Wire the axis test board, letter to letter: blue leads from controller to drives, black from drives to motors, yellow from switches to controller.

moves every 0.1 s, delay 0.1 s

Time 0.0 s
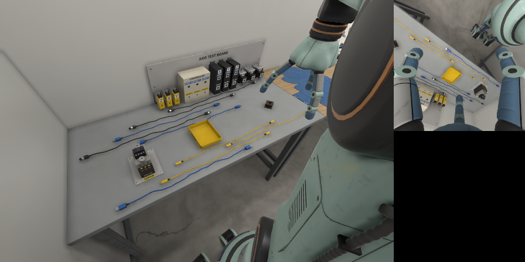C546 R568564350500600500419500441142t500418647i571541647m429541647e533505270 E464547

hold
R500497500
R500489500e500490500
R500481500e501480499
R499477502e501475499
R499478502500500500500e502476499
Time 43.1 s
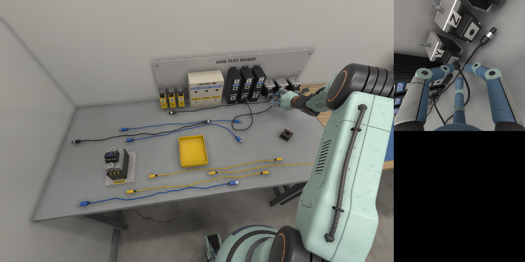C553 R612654423481562576516579440022t500481647i516509647m483510646e590557321 E492554

R515503505488484496500t500505500i495497500m504498500
R515505507488484495500t500505500i495497500m504497500
R512506508489486495500t500505500i495497500m504497500
R508507508491488496500t500505500i495497500m504497500
R504506509494492497500t500505500i494497499m505498500
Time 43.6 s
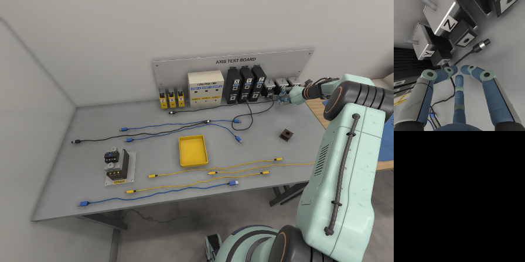C553 R619657425468578554539563433007t500489647i509505647m489506647e596575325 E492554

R502506509497495498500t500505500i495497499m505498500
R500505508t500505500m505497500
R499505506m505497499
R499502504t500505498i493496497m506497497
Rt500506497i492495496m506496496
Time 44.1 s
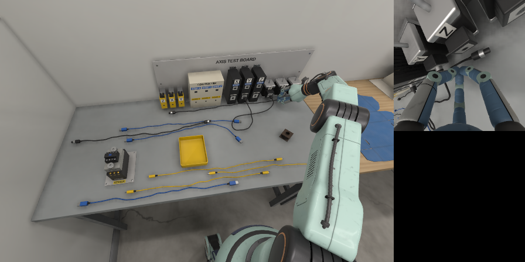C553 R619660429467581549545559433000t500493648i507504648m493504648e596587327 E492554

R500499500500500499500i493495496
hold
R500500500500500500500i493495496
hold
Rt500505497i493496496
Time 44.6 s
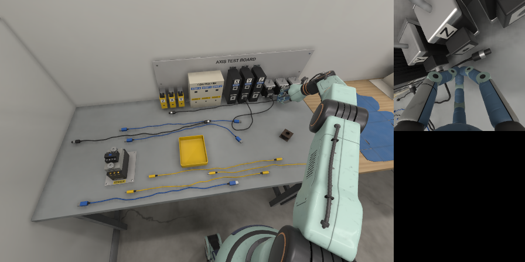C553 R619660429467581549545559433000t500494648i506504648m493504647e596587327 E492554

hold
hold
R498502504501502501500t500504497i494496496
R497505507502503501500
R496507509503504501500
R496507509503504502500i494497497
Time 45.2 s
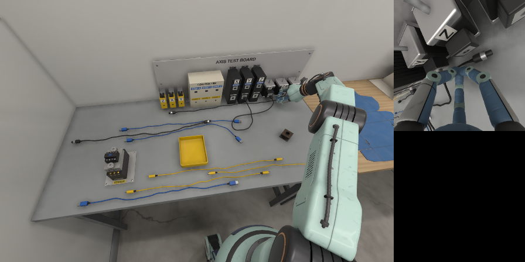C553 R618661431468580551542561433000t500493647i506504647m493504647e595588327 E492554

R496506508503504502500
R496505507502504501500
R497505505501503501500
R498506503
R499504502t500505498
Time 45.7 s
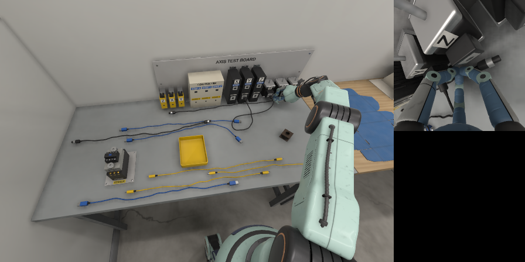C553 R617664435469577556536564432000t500493647i506504648m493504647e594590328 E492554

R500502501t500512494i484491490m514492491
Rt500520488i475486481m523487482
Rt500523485i472484476m527485478
Rt500522486i472484477
Rt500522486i472483477m526485479
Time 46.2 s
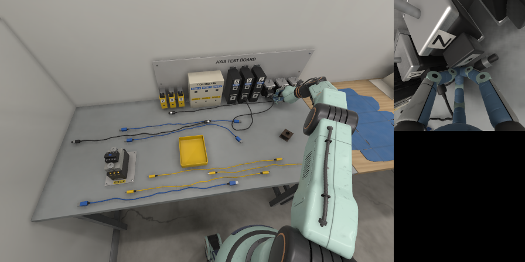C553 R617665435469577556536564432000t500495646i505504647m494503646e594591328 E492554

hold
R500501500
R500502500
R500503500
R500503500
R501503498
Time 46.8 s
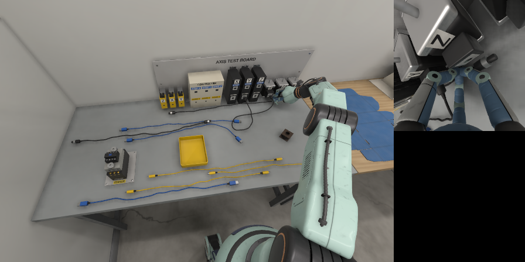C553 R617665435469577556536564433000t500494646i504503647m494503646e594591328 E492554

R502503494
R503502490500500500500
R504502487
R506502485
R507503483
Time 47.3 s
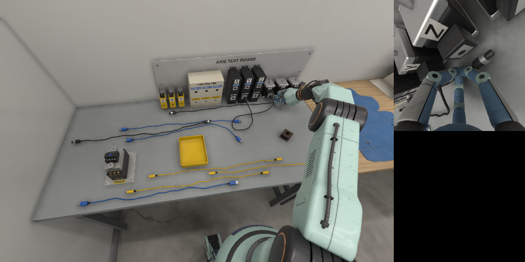C553 R618665430469576557537564433000t500494647i505502647m494502646e596583327 E492554

R508503483
R508502484
R507502486i473484477
R507502488
R506502491
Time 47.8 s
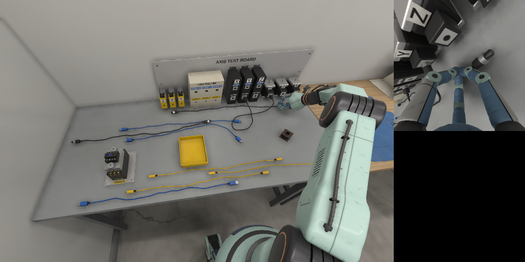C553 R622666423469576557536564433000t500494647i504503647m494502646e598576324 E492554

R504502493
hold
hold
hold
hold
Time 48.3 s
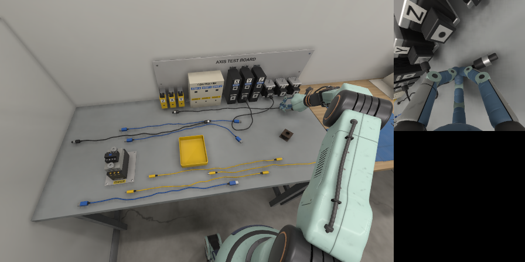C553 R623665421470577557537564433000t500494647i505502647m494502646e598575323 E492554

hold
hold
hold
hold
hold
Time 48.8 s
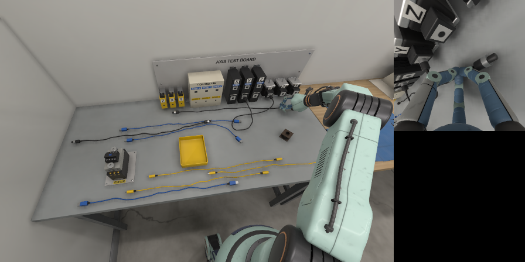C553 R623666421469577556537564433000t500494647i504503647m494502646e598575323 E492554

hold
R500498496
R501492492
R502485489
R502481487
R502482487
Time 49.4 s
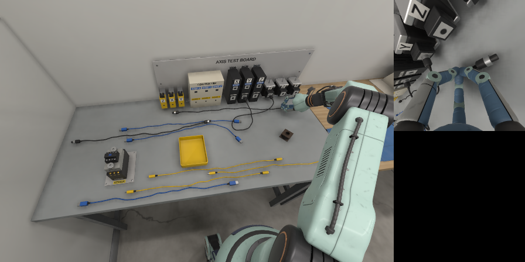C553 R624661417469577556536564433000t500494647i504503647m494503646e598567321 E492554

R502485489
R501492494
Rt500517490i480488484m520489486
R500500500t500510494i487493491m511494492
Rt500504498i495497497m503498498
Rt500503498i495497497m503498498
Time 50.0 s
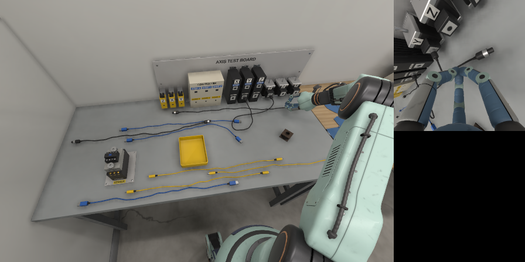C553 R624656413469577556537564432000t500494647i505504647m493503646e598563319 E492554

Ri495497497m504498498 B500496500
B501489500
B501481500
B502474500
B502470500
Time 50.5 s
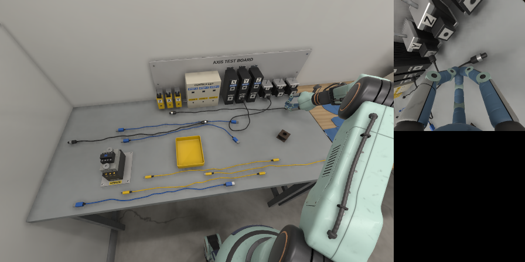C553 R625656413469577556537564432000t500493647i505504648m493504647e598563319 E492554

B502469501
B502470501
B501473500
Ri495497497 B501478500
B501486500
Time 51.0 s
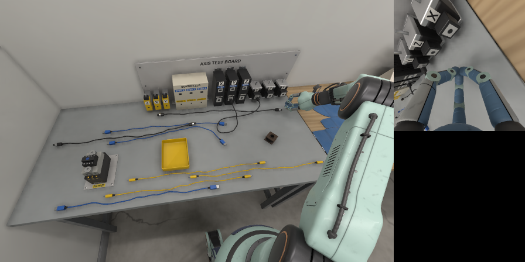C553 R624656413469577556536564432000t500493647i506504648m493504647e597563319 E492554

B501494500
hold
hold
hold
hold
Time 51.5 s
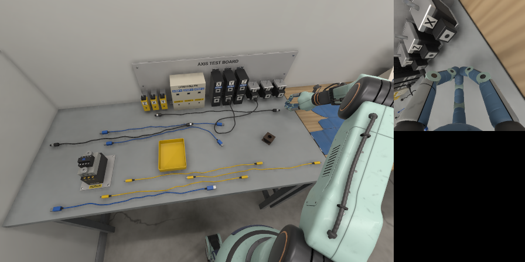C553 R624656413469577556537564432000t500493647i506504648m493504647e598563319 E492554

R496501501500504501500
R490500502500509502500t500500498i498499497m501500498
R489500502501514502500t500492499i506504499m495504499
R490500502501519501500t500486500i512507500m489507500
R491501501500523500500t500487501i512508501m489507501
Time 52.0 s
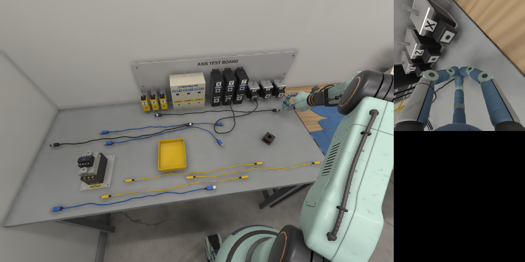C553 R621656414479575563520566427010t500486646i510507646m489506646e593556319 E492554

R490500501500525500500i509505500
R491500501499526499500i504502500
R491500502498526498500m499500500
R491500502498526497500t500501500
R491501502498526497500i500499500
